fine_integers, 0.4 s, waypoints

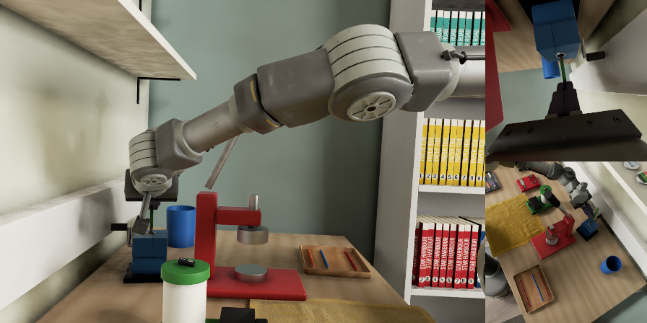R 740 217 162, 69 -56 -47, 63 78 0, 5. Camera 88 739 309, 62 -78 -7, -78 -62 4
73991,21685,16248,6961,19657,-4183,473

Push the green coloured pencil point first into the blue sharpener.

74033,21693,15128,6954,19664,-4180,5
